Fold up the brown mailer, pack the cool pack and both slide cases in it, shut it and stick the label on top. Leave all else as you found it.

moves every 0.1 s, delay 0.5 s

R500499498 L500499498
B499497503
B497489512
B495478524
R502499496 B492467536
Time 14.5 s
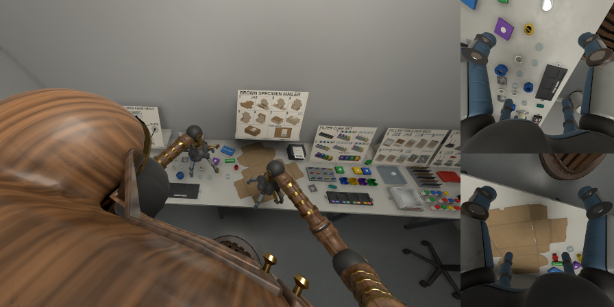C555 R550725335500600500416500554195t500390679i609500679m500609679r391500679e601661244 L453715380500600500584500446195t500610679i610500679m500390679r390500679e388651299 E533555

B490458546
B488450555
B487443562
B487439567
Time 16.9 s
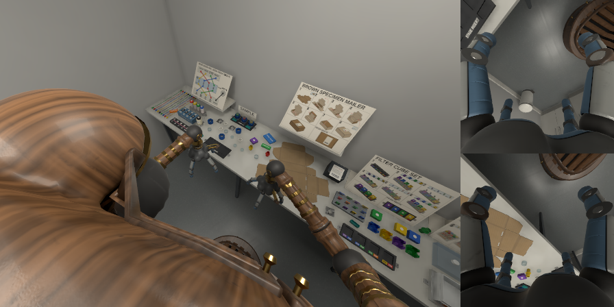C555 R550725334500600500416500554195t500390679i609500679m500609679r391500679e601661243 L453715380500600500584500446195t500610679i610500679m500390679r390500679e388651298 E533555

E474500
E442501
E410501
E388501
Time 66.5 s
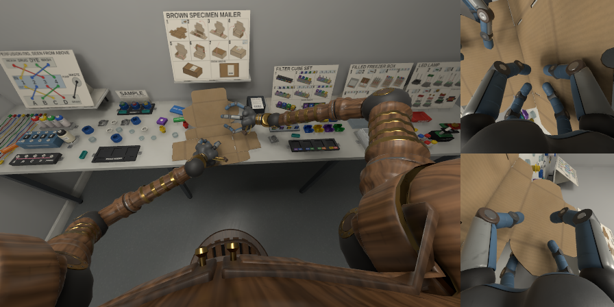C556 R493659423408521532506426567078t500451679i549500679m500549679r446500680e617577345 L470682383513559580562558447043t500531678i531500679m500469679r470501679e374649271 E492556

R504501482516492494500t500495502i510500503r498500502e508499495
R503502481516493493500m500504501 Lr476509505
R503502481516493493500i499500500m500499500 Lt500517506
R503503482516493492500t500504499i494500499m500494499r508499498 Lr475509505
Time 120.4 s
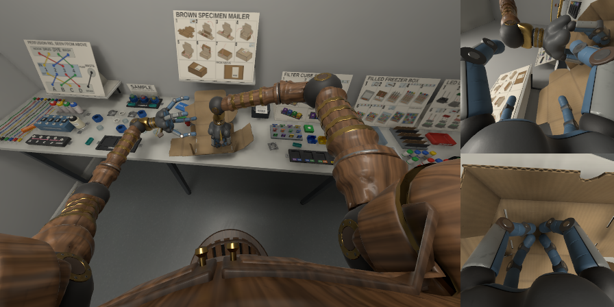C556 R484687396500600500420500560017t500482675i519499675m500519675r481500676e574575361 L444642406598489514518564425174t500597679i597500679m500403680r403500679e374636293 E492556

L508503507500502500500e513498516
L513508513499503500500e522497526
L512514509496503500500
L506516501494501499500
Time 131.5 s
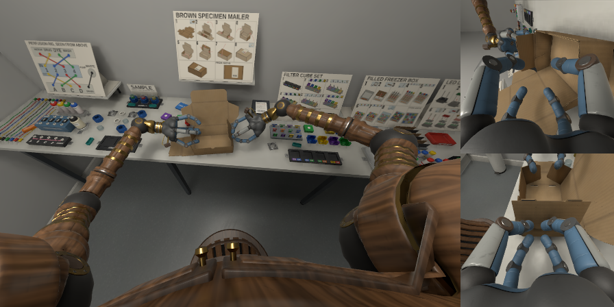C556 R506666395422562492536556575028t500476679i524500678m500524679r476500679e631601327 L451660395595528511488570429080t500552679i548500679m500452679r456492678e368637285 E492556

L500508504499502492500t500506500i507500500m500493500r468515500
L500508505499502491500t500503499i503500500m500497500r470516500
L502511502497502494500r474517500
L504514498495502497500t500496499i494500499m500506499r498512500
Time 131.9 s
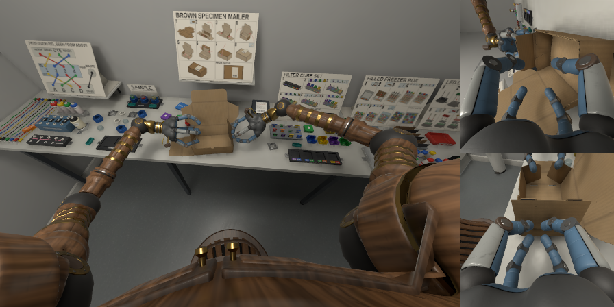C556 R506667395422562492536556575029t500476679i524500678m500524679r476500679e631601327 L451660395595528512488571430080t500552679i548500679m500452679r454494678e368637284 E492556

Lt500488497i484500495m500516495r520508495
Lt500483494i473500490m500527490r537504489
Lt500488496i476500491m500525491r534497489
Lt500499501i494500499m500507499r511498498
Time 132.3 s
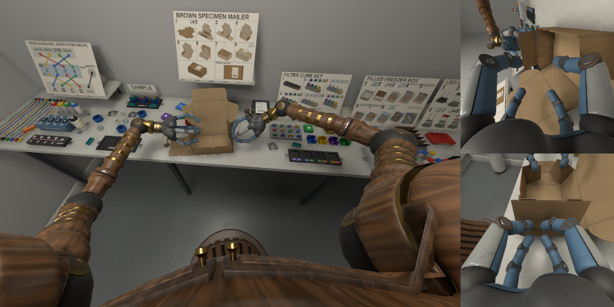C556 R506667395422562492536556575029t500476679i524500678m500524679r476500679e631601327 L450659397596524513490574434089t500555679i553500679m500447679r443493679e369638285 E492556

Rt500500501 Lt500508504i509500505m500491505r492499505
Lt500511504i515500506m500484506r485500506
Lt500511503i513500504m500486504r487500504
Lt500510503i510500503m500490503r490500503
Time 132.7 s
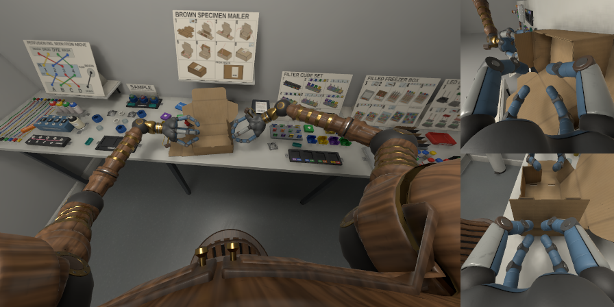C556 R506667394422562492536556575029t500476679i524500678m500524679r476500679e632601325 L451662396596525510489571430048t500536673i532500672m500468672r465501673e370638285 E492556

Lt500510503i507500502m500493502r493500502
Li505500501r495500501
Li504500501m500497501r496500501
Rt500500499 L502502497502500500500t500502501i496500500m500504500r504500500
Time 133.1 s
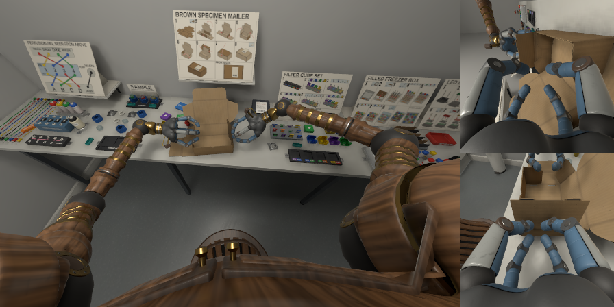C556 R506666394422562492536556575028t500477679i524500678m500524679r476500679e632601325 L451662396597523510490571430056t500538675i538500675m500462675r462500675e370639285 E492556

L502500493508500501500t500498500i490500498m500509498r510500498e499503494
L501498490515500502500t500497500i488500497m500512497r512500497
Rt500499500 L499496490518499503500t500501501i495500499m500505499r505500499
L500495492517499503500t500507502i504500502m500496502r495500502
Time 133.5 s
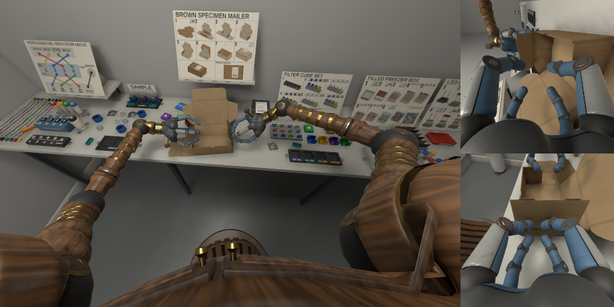C556 R506667394422562492536556575028t500476679i524500678m500524679r476500679e632601325 L451662396597523510490571430068t500542677i546500678m500454678r454500677e370638285 E492556

L499495495512500499500t500515503i515500503m500484503r484500503
Rt500499501 L498494498506502495500t500508502i508500502m500492502r492500502
L498494500502502493500t500512502i509500501m500491501r491500501
Rt500499501 L499493501500502492500i503500500m500498500r498500500
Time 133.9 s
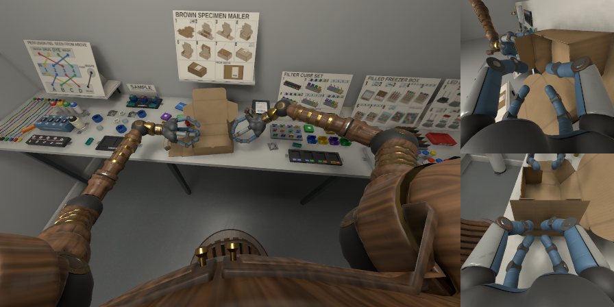C556 R506667394422562492536556575028t500477678i524500678m500524679r476500679e632601325 L451661393596525513487579440054t500537676i537500676m500463676r463500676e369639282 E492556

L498492502500502492500t500513500i508500500m500492500r493500500
L498491502500502492500t500507500i503500500m500497500r497500500
L498492502499502492500t500510500i507500500m500493500r493500500e505497512
L497494503498502492500
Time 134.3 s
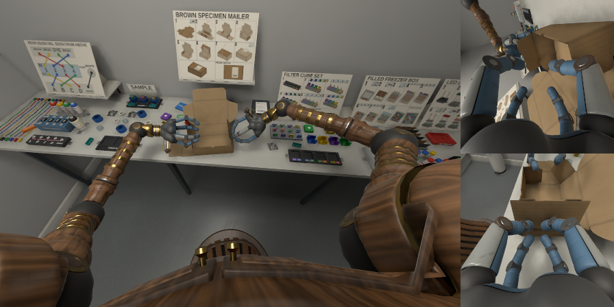C556 R506667394422562492536556575029t500476679i524500678m500524679r476500679e632601326 L451658393597521515488587452074t500547678i547500679m500452679r452500678e370643277 E492556

L496495506496502492500t500511499i509500500m500491500r491500500
L494496508495502492500t500506499i505500500m500495500r495500500
L493496510495501493500t500510499i508500500m500491500r491500500
L493497511495501493500t500506500m500494500
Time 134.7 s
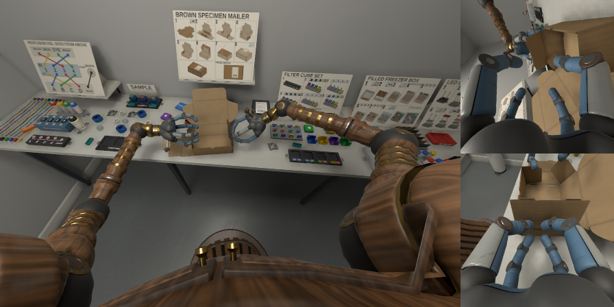C556 R506667394422562492536556575029t500476679i524500678m500524679r476500679e632601325 L450655393599510512497587451092t500558679i553500679m500447679r447500679e373644280 E492556

L494498509495501492500t500509500i510500500m500490500r490500500
L496499508494501493500t500510500i513500500m500487500r487500500
L498504505490501495500t500514500i517500500m500484500r484500500
L499507502487500497500t500518499i518500500m500482500r482500500
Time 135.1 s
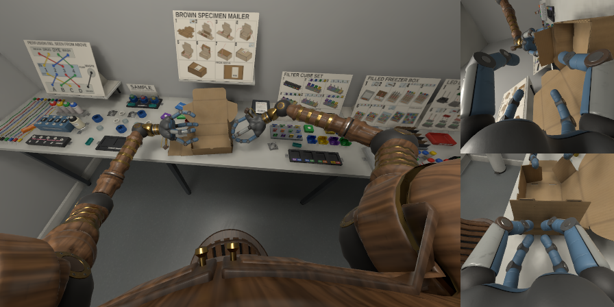C556 R506667394422562492536556575029t500476679i524500678m500524679r476500679e632601325 L448653397600499509506584446110t500569678i561500679m500439679r439500679e376643285 E492556

L500506499491500498500t500523498i518500500m500482500r482500500
Lt500526497i518500500m500482500r482500500
Lt500526496i518500500m500482500r482500500
Rt500501500 Lt500516498i516500500m500484500r484500500
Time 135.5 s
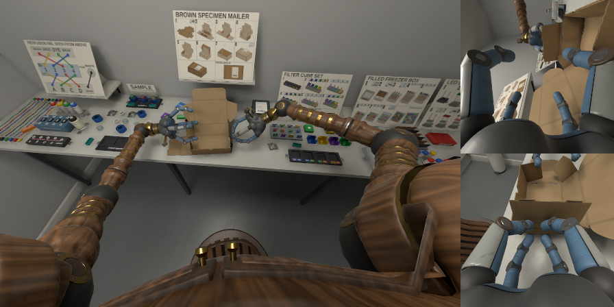C556 R506667394422562492536556575029t500476679i524500678m500524679r476500679e632601325 L446652401599490508513577438134t500580678i574500679m500426679r426500679e379641292 E492556

Lt500507499
hold
Lt500500501
Rt500499500 Lt500497501
